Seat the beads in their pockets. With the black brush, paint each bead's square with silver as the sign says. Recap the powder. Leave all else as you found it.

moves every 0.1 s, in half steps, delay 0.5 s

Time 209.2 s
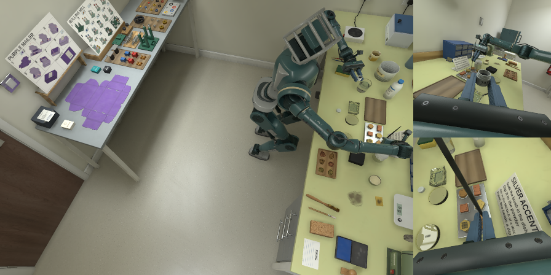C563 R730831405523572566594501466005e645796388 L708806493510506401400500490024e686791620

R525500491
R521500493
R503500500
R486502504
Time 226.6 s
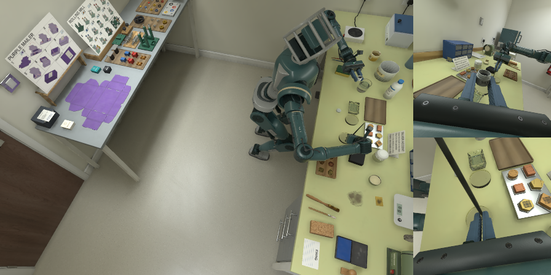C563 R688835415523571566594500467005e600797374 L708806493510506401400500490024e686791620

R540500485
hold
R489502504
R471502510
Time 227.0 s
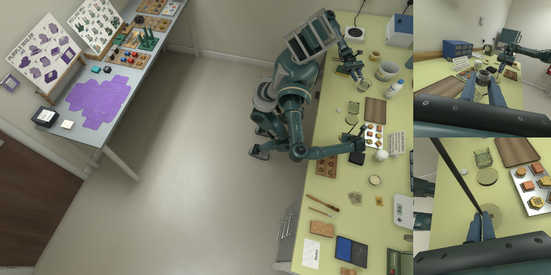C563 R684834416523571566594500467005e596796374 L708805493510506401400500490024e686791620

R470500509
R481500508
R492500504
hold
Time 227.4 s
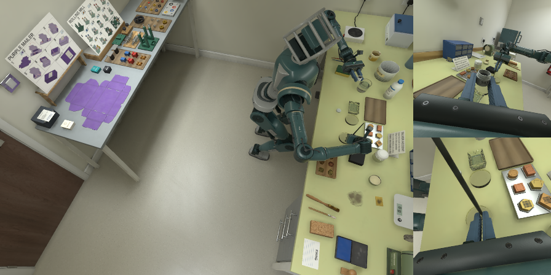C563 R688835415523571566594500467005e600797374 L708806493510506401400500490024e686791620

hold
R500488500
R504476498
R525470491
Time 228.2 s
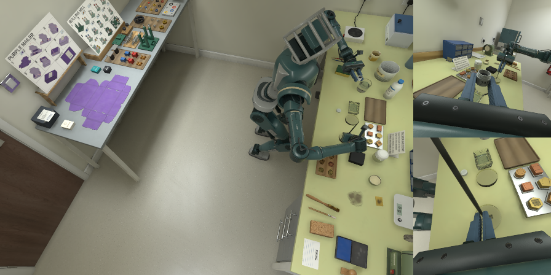C563 R684832416523571566594500467005e596796374 L708805493510506401400500490024e686791620

R599502472
R598502470
R592502471
R573506479
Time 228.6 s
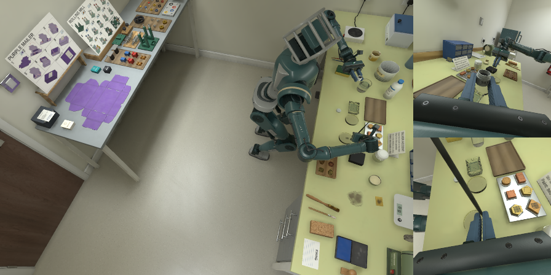C563 R699828412523571566595500467005e612799375 L708805493510506401400500490024e686791620

R551512484
R526514490
R508514496
R500510500
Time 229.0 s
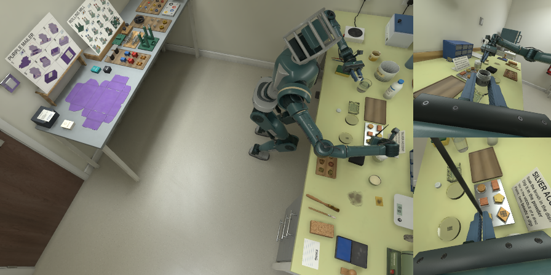C563 R720828405523571567595500467005e634799382 L708805492510506401400500490024e686791620

hold
hold
hold
R503502500
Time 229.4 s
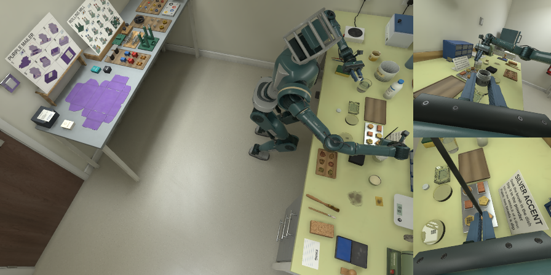C563 R726831403523571566594500467005e641799386 L708805493510506401400500490024e686791620

R504502498
R507502498
R511502496
R515502494
R515502494
R503502500
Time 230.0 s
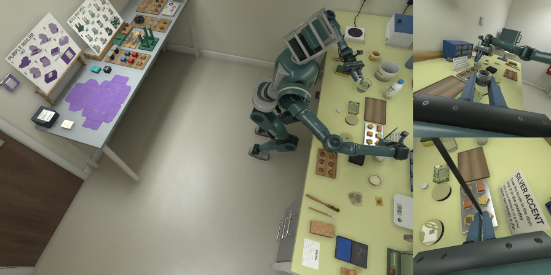C563 R727832403523571566594500467005e642799386 L708805493510506401400500490024e686791620

R486502504
R477502507
R478502508
R496500502
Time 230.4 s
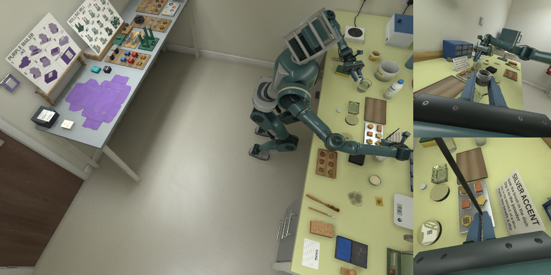C563 R729831402523571566594500467005e645798389 L708805493510506401400500490024e686791620

R514500496
R523500493
R521500493
R504500498
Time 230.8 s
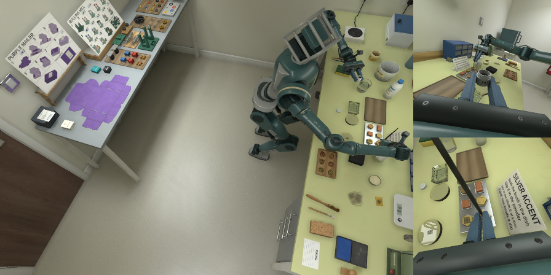C563 R726832403524571566594499467005e640799386 L708805493510506401400500490024e686791620

R486500504
R477502507
R479502507
R496500502
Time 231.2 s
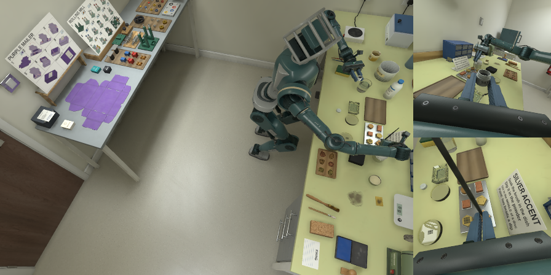C563 R729831403523571566594500467005e645798389 L708805493510506401400500490024e686791620

R512500497
R514494496
R506490499
R502484504
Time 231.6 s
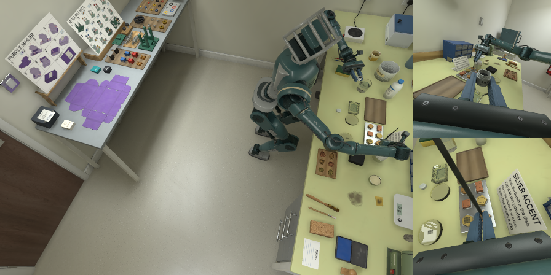C563 R726832403524571566594499467005e640799386 L708805493510506401400500490024e686791620

R502484507
R502488504
hold
hold
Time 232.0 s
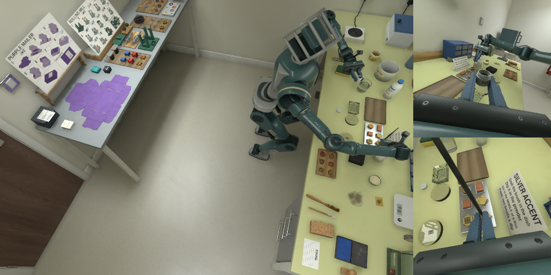C563 R728831403523571566594500467005e643798387 L708806493510506401400500490024e686791620

hold
R503500510
R505502522
R509502540
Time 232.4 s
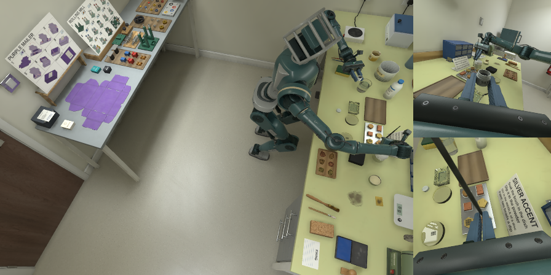C563 R728828404523572566594500467005e643797387 L708805493510506401400500490024e686791620

R512504553499502502500
R510508549
R508514535
R503516518
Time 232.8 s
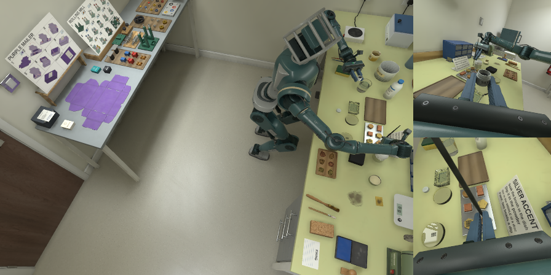C563 R729828406523571566594500467005e643797387 L708805492510506401400500490024e686791620

R501512506
R500506500
hold
hold
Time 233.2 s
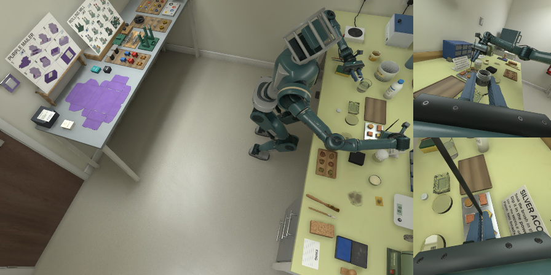C563 R731830416523572565594500466005e644799388 L708805493510506401400500490024e686791620

R501500498
R504502498
R507502498
R511500496
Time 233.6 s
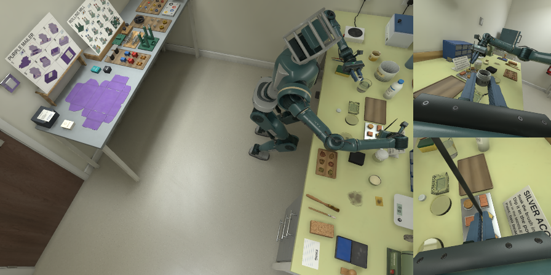C563 R731832417523572565594500466005e644800388 L708805493510506401400500490024e686791620

R514500496
R517500495
R508500496
R493500502
R479502507
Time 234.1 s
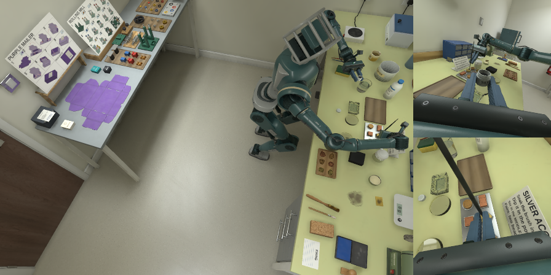C563 R732831416523572566594500466005e645800389 L708805493510506401400500490024e686791620

R475502509
hold
R507500498
R521500493
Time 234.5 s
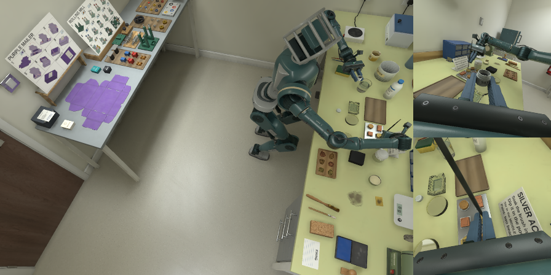C563 R734831416523572565594500466005e647799390 L708806493510506401400500490024e686791620

R525502491
hold
R495500503
R481500508
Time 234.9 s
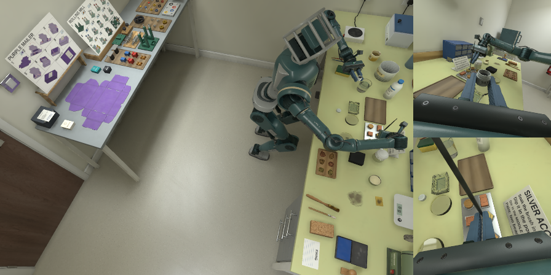C563 R731832417524572566594500466005e644800388 L708805492510506401400500490024e686791620

R475500509
hold
R507502501
R523500500
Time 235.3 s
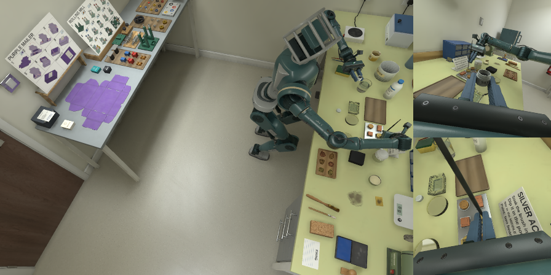C563 R734832416523572566594500466005e647799390 L708806493510506401400500490024e686791620

R527500498
R516502500
R495502503
R481502508
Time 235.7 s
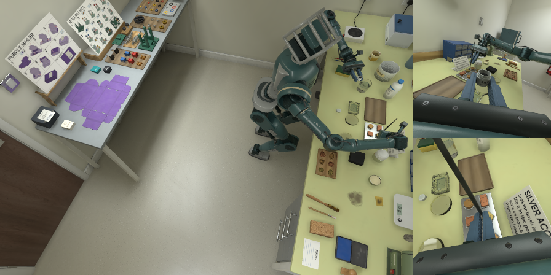C563 R731831417524572565594500466005e644800388 L708805492510506401400500490024e686791620

R475502509
hold
R505500497
R519500492
